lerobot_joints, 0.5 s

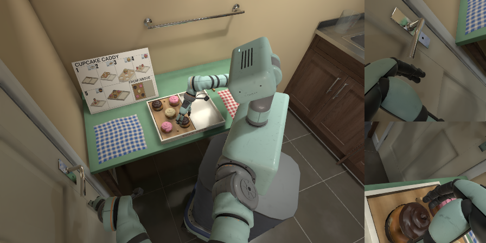R joints 26 55 -23 130 100 -87 5, 362 -160 875, 0 0 -100, 25 97 0, 69, tips 12 -2 104, 18 80 106, 3 80 105. L joints -52 96 61 127 96 -63 55, 389 404 1014, 0 0 -100, -100 0 0, 81, tips 13 10 103, 18 -89 104, 3 -90 105. Torso joints 228. Base. Camera 106 474 1717, 24 -57 -78, -91 -41 2
{"right_j1.pos": 25.8, "right_j2.pos": 55.1, "right_j3.pos": -23.2, "right_j4.pos": 130.1, "right_j5.pos": 99.6, "right_j6.pos": -86.9, "right_j7.pos": 5.4, "right_grip.pos": 86, "right_thumb_x.pos": 12.2, "right_thumb_y.pos": -1.8, "right_thumb_z.pos": 104.4, "right_index_x.pos": 18.1, "right_index_y.pos": 79.8, "right_index_z.pos": 105.5, "right_middle_x.pos": 3.0, "right_middle_y.pos": 79.7, "right_middle_z.pos": 105.3, "left_j1.pos": -52.5, "left_j2.pos": 96.3, "left_j3.pos": 61.1, "left_j4.pos": 127.5, "left_j5.pos": 95.9, "left_j6.pos": -63.1, "left_j7.pos": 55.1, "left_grip.pos": 100, "left_thumb_x.pos": 12.7, "left_thumb_y.pos": 10.4, "left_thumb_z.pos": 103.3, "left_index_x.pos": 17.8, "left_index_y.pos": -89.1, "left_index_z.pos": 104.2, "left_middle_x.pos": 3.5, "left_middle_y.pos": -89.6, "left_middle_z.pos": 105.2, "t1.pos": 227.7, "forward.pos": 0.0, "left.pos": 0.0, "turn_left.pos": 0.0}

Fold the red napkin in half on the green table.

{"right_j1.pos": 32.3, "right_j2.pos": 59.5, "right_j3.pos": -21.2, "right_j4.pos": 132.7, "right_j5.pos": 107.9, "right_j6.pos": -89.3, "right_j7.pos": 11.9, "right_grip.pos": 86, "right_thumb_x.pos": 12.3, "right_thumb_y.pos": -1.9, "right_thumb_z.pos": 104.4, "right_index_x.pos": 18.0, "right_index_y.pos": 80.0, "right_index_z.pos": 105.5, "right_middle_x.pos": 3.1, "right_middle_y.pos": 79.5, "right_middle_z.pos": 105.3, "left_j1.pos": -52.5, "left_j2.pos": 96.4, "left_j3.pos": 60.9, "left_j4.pos": 127.4, "left_j5.pos": 95.7, "left_j6.pos": -62.8, "left_j7.pos": 55.1, "left_grip.pos": 100, "left_thumb_x.pos": 12.7, "left_thumb_y.pos": 10.4, "left_thumb_z.pos": 103.3, "left_index_x.pos": 17.8, "left_index_y.pos": -89.1, "left_index_z.pos": 104.2, "left_middle_x.pos": 3.5, "left_middle_y.pos": -89.6, "left_middle_z.pos": 105.2, "t1.pos": 228.5, "forward.pos": 0.0, "left.pos": 0.0, "turn_left.pos": 0.0}
